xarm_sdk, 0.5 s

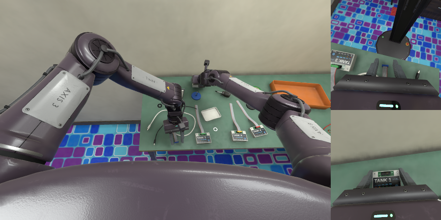R 732 -201 836, 64 -1 -77, -1 -100 0, 74. L 326 -54 843, -54 -11 -83, -21 98 0, 40. Base. Camera 125 0 1514, 49 1 -87, 2 -100 0
right.set_servo_cartesian([732.4, -201.3, 836.2, 179.9, -40.0, -0.7])
right.set_gripper_position(572)
left.set_servo_cartesian([326.0, -54.0, 843.0, 179.9, -33.5, -168.1])
left.set_gripper_position(312)
base.move(0.0, 0.0, 0.0)

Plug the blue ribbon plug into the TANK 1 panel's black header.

right.set_servo_cartesian([684.6, -204.7, 921.4, 180.2, -41.4, 9.7])
right.set_gripper_position(498)
left.set_servo_cartesian([325.5, -54.3, 843.3, 179.9, -33.5, -168.1])
